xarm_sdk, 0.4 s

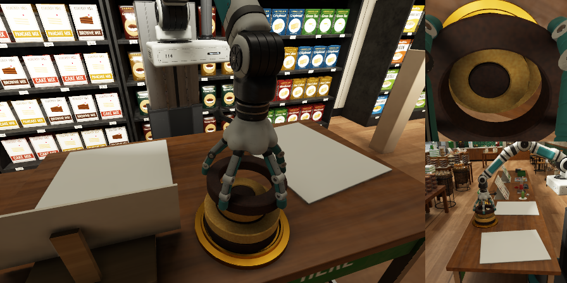R 701 -6 135, -1 0 -100, 62 78 0, 158, tips 0 -94 144, 87 -29 145, 55 75 145, -55 76 144, -89 -29 144. Base. Camera 1014 -206 431, -82 32 -48, 37 93 -1
arm.set_servo_cartesian([700.6, -6.0, 135.1, -179.9, -0.3, 141.6])
arm.set_gripper_position(850)
arm.move_thumb(0.0, -93.6, 143.7)
arm.move_index(87.2, -28.7, 144.7)
arm.move_middle(54.7, 74.7, 145.0)
arm.move_ring(-55.2, 75.7, 144.1)
arm.move_little(-89.3, -29.2, 144.3)
base.move(0.0, 0.0, 0.0)

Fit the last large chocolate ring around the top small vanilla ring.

arm.set_servo_cartesian([706.1, -13.6, 131.0, -179.9, 0.0, 141.6])
arm.set_gripper_position(838)
arm.move_thumb(0.0, -90.9, 144.9)
arm.move_index(81.6, -26.5, 147.3)
arm.move_middle(49.6, 68.6, 147.9)
arm.move_ring(-50.6, 69.9, 147.1)
arm.move_little(-82.8, -26.2, 147.4)
base.move(-0.1, -0.1, 0.0)
